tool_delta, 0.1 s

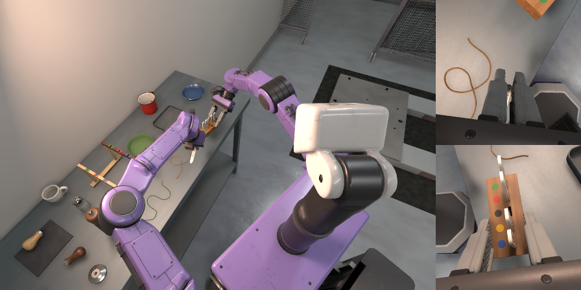R -37 796 692, -45 72 -52, -75 0 66, 39. L -111 775 546, 1 96 28, 98 5 -20, 11. Base. Camera 870, -2 82 58, 100 2 0

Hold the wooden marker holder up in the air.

R528495488488500513490 L524504454504537494489 B500500500
